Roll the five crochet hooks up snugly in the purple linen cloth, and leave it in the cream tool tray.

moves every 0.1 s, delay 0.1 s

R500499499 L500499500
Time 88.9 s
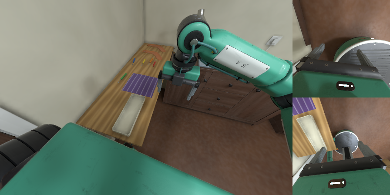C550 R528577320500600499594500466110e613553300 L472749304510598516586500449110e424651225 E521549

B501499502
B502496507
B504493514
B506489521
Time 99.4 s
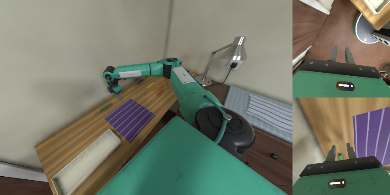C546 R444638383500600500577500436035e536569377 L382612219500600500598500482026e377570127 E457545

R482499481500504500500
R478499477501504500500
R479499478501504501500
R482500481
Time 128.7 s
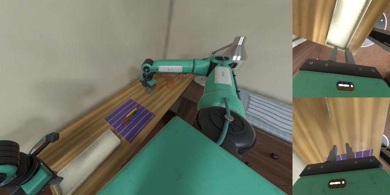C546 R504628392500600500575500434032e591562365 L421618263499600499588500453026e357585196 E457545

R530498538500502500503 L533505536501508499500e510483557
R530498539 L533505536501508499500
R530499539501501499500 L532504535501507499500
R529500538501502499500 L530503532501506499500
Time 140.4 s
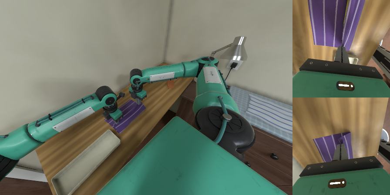C546 R486632364500600500578500437002e579565370 L455632328500600500578500437002e389582263 E457545

R492516505 L492517505
R497509502 L496509502
hold
R500499499
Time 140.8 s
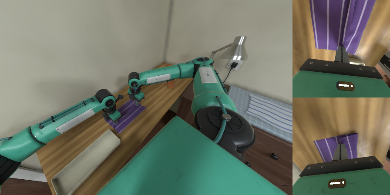C546 R483638367500600500578500437002e574566372 L452638330500600500578500437002e389585262 E457545

hold
hold
hold
R500498499500500500512 L500499499500500500512
hold
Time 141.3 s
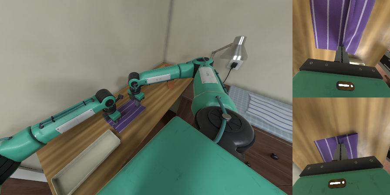C546 R483638367500600500578500437002e574566372 L452638330500600500578500437005e389585262 E457545

hold
hold
R497498501 L497499501
R492497505 L492497505
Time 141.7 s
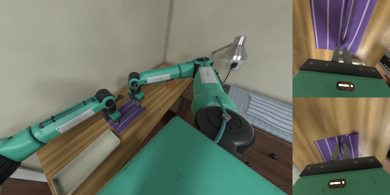C546 R483638367500600500578500437014e574566372 L452638331500600500578500437014e389585262 E457545

R489491507 L489492508
R489483507 L489484508
R485482511500500500506 L485483511500499500506
R478489518 L477489517e499489502
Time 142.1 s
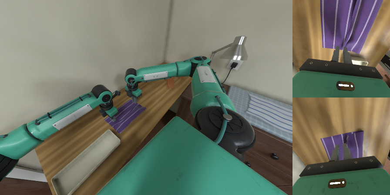C546 R477632372500600500578500437020e569565373 L446632335500600500578500437014e389581262 E457545

R473498522500499500504 L473499521500500499510e500493502
R476507519 L475507519
R484513512 L483512513
R492515505 L493515506
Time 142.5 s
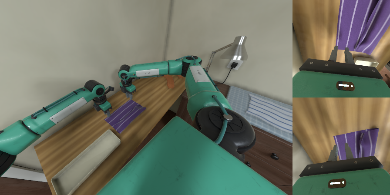C546 R467634379501600499578499438024e561566375 L436634343501600499578499438024e389579263 E457545

R498512501 L498513500
R500506499 L500506498
hold
hold
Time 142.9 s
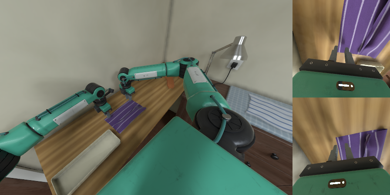C546 R466639380500600500578500438024e558568375 L435638344501600500578499437024e389582263 E457545

L500499499500499500500
hold
hold
R500506497 L500506498
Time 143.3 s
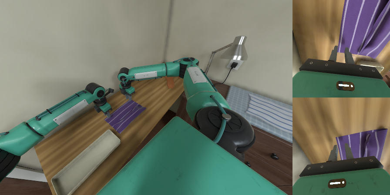C546 R466639380500600500578500438024e558568375 L435638344501600500579499438024e390582263 E457545

R499513496 L500513497501500501500
R499515497 L500514497
R500511498e497503500 L500510498
R500505499e498500500 L500505498
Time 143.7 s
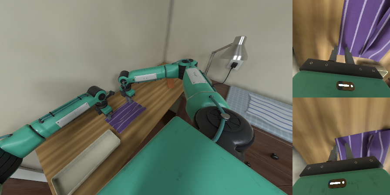C546 R466644380500600500578500438024e557570375 L435644344500600500579500438024e390585262 E457545

Re498500500 L500502498
hold
hold
R500501499
hold
R500502499
L500503499
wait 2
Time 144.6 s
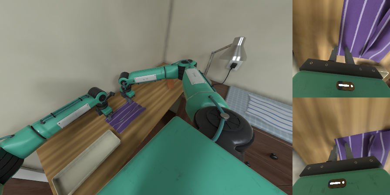C546 R465646380500600500578500438024e557571376 L435645344500600501579501438024e390586263 E457545

R501502499501500500490 L500503498500501500490
R501502499501500500490 L499503498500501500490
R501502499500500500493 L500503498500500500491
R502502499500500500493 L500503497499499500493
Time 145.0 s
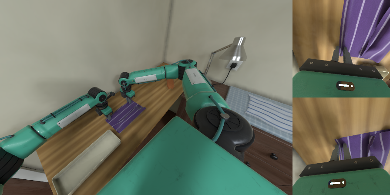C546 R466646380500600500578500438006e557571376 L435645344500600501578501438010e390586262 E457545

L500502497499500500495
R502500498500500500495 L500501498500500500500
R502497498 L500497498
R502493498 L500492498
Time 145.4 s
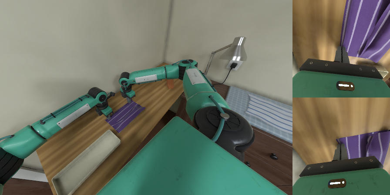C546 R466645380499600500578501438002e558571375 L435645343500600500578500438002e390586262 E457545

R501488498 L501487498
R501485498 L501485497
R501489498 L500490497
R500496499
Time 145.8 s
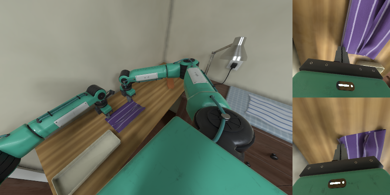C546 R467641379499600500578501438002e559570375 L436640343500600501578501438002e389584262 E457545

hold
hold
hold
hold
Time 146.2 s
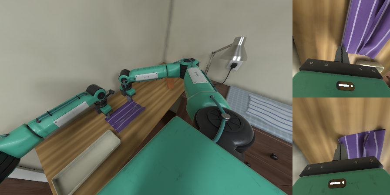C546 R467641379499600500578501438002e559569375 L436640343500600500578500438002e389583262 E457545

hold
hold
hold
R506489494 L506490494
R512479488 L513480489
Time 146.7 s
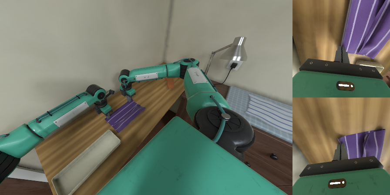C546 R467640379499600500578500438002e559569375 L436640342500600500578500438002e389583262 E457545

R518475483 L519475484
R521475480 L522475481
R524479478 L524479479
R526484477 L526484478
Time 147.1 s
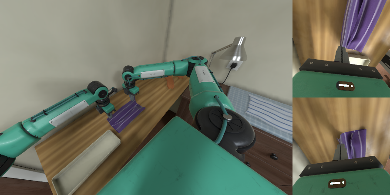C546 R475630372499600501578501438002e567566374 L445629336499600501578501438002e388580262 E457545

R527491476 L528492476e503498504
R528499475 L529500475
R527510477 L527509477
R523518480e518501492 L523517480
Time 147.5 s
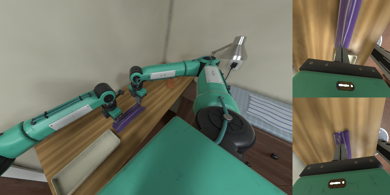C546 R488627362499600501578501438002e579564370 L457627326499600501578501438002e389579263 E457545

R516525485 L516525485
R509527491 L509528491
R505524495 L504524495
R503518497 L502518497
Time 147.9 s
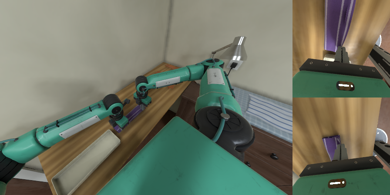C546 R494639357500600500578500438002e585566368 L464638321500600500578501438002e391586263 E457545

R501509498 L501510497
R500502498
hold
R500499499
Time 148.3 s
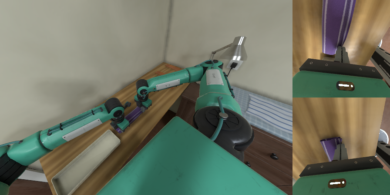C546 R494643357499600500578501438002e585568367 L464642320500600500578500438002e392589263 E457545

hold
hold
L500499499
hold
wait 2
